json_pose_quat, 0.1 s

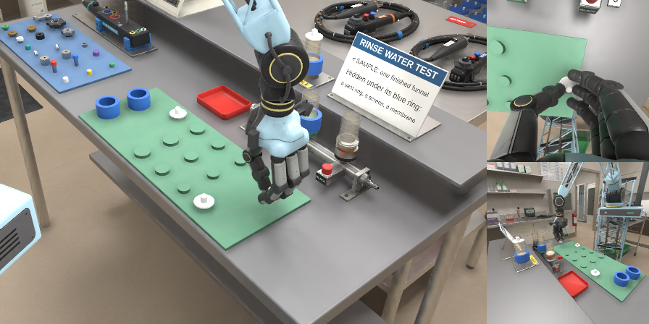R 576 -306 922, 0 0 -100, -36 -93 0, 11, tips 0 -16 175, 30 8 177, 0 18 178, -30 9 177. Camera -231 -595 1626, 73 32 -60, 42 -91 4
{"arm": {"position": [0.576, -0.306, 0.922], "rotation": [0.001, 0.983, -0.182, 0.003], "gripper": 0.011, "thumb": [0.000, -0.016, 0.175], "index": [0.030, 0.008, 0.177], "middle": [0.000, 0.018, 0.178], "ring": [-0.030, 0.009, 0.177]}}

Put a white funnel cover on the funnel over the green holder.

{"arm": {"position": [0.605, -0.304, 0.967], "rotation": [0.001, 0.996, -0.090, 0.000], "gripper": 0.000, "thumb": [0.000, -0.014, 0.174], "middle": [0.000, 0.014, 0.177]}}
